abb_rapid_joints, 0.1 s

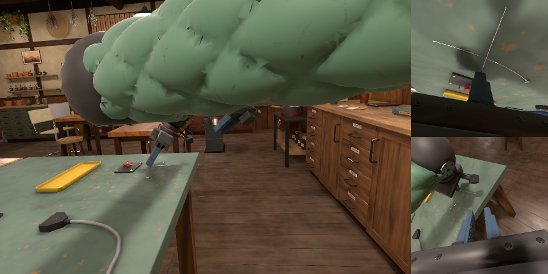R joints 110 16 -123 102 -137 37 114, 862 144 130, 65 41 -64, 24 -91 -34, 20. L joints 84 31 -95 68 54 -91 110, 1016 338 21, 19 54 -82, -94 34 0, 0. Torso joints 645. Camera 233 546 274, 86 -47 -22, -49 -87 -6
T_ROB_R: MoveAbsJ [110.2,16.0,-123.0,101.8,-136.8,37.2,114.4], vmax, fine, tool0;
T_ROB_R: g_MoveTo 19.6;
T_ROB_L: MoveAbsJ [83.7,31.2,-95.0,67.8,54.5,-91.4,110.0], vmax, fine, tool0;
T_ROB_L: g_MoveTo 0.0;
Set_torso [645.0];

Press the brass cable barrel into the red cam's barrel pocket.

T_ROB_L: MoveAbsJ [83.7,31.0,-95.0,67.6,54.5,-91.4,109.9], vmax, fine, tool0;
